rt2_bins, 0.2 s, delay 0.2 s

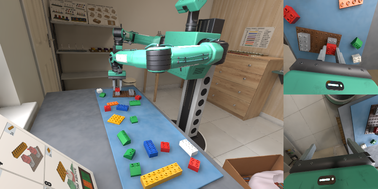R 464 -320 191, 0 -1 -100, 18 98 -1, 110. L 547 -61 54, -1 0 -100, 96 -27 -1, 30. Base. Camera 776 788 401, -40 -82 -40, -91 42 6

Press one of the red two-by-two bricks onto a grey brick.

0 128 128 128 128 128 128 0 128 128 128 128 128 128 159 128 128 128
